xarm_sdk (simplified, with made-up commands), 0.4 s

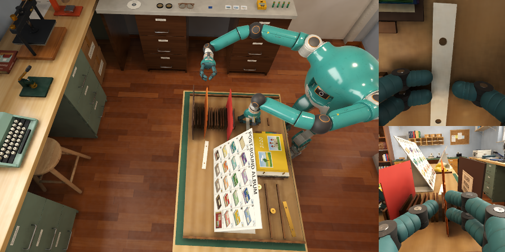R 688 -367 942, 50 87 0, 87 -50 1, 7, tips 0 -13 145, 12 12 147, -12 12 147. L 582 -55 809, 1 -1 -100, 86 -51 1, 20, tips 0 19 129, 12 -18 130, -12 -18 130. Base. Camera 1189 387 2002, -21 -43 -88, -89 45 0
right.set_servo_cartesian([687.7, -367.4, 942.1, 82.6, -89.6, 157.4])
right.set_gripper_position(51)
right.move_thumb(0.0, -12.7, 145.3)
right.move_index(11.5, 11.7, 146.8)
right.move_middle(-11.5, 12.0, 146.8)
left.set_servo_cartesian([581.5, -55.0, 809.1, 179.3, 0.0, 59.2])
left.set_gripper_position(134)
left.move_thumb(0.0, 19.3, 129.4)
left.move_index(11.5, -17.5, 130.3)
left.move_middle(-11.5, -17.7, 130.2)
base.move(0.0, 0.0, 0.0)

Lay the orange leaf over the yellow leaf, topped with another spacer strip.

right.set_servo_cartesian([688.1, -367.5, 941.5, 83.2, -89.7, 156.8])
right.move_thumb(0.0, -12.8, 145.7)
right.move_index(11.5, 12.0, 146.9)
right.move_middle(-11.5, 12.0, 147.1)
left.set_servo_cartesian([581.5, -55.2, 806.5, 179.4, 0.1, 59.2])
left.set_gripper_position(86)
left.move_thumb(0.0, 17.2, 129.4)
left.move_index(11.5, -15.4, 131.1)
left.move_middle(-11.5, -15.6, 131.1)
